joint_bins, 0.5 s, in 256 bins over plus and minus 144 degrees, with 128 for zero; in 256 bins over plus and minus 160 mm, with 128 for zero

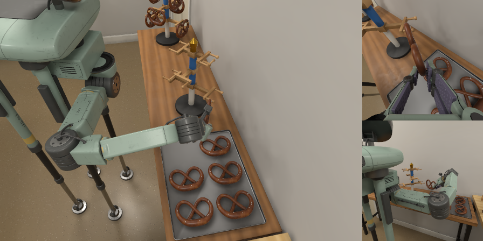R joints 92 96 -79 107 -43 75 -46, 644 -123 151, 18 67 -72, 89 -42 -17, 17. Torso joints 604. Base. Camera 636 -739 871, -8 66 -74, 99 12 0

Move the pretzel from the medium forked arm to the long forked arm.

128 139 124 143 117 101 155 19 127 128 128 128
